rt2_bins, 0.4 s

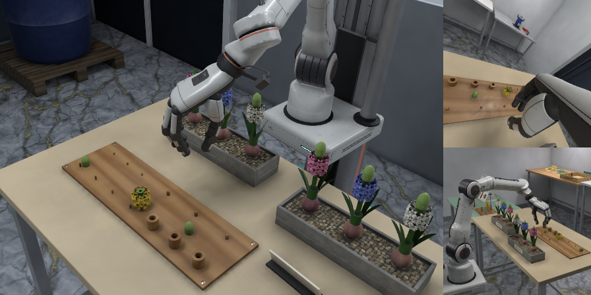R 667 136 150, -1 -1 -100, 87 -50 0, 26, tips 21 43 177, 30 90 178, 6 90 178, -18 91 173, -39 94 155. Base. Camera 1207 818 764, -55 -60 -58, -75 66 3

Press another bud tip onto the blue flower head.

0 168 177 97 127 127 87 206 128 128 128 128 128 128 128 128 128 128 128 128 128 128 128 128 128 128
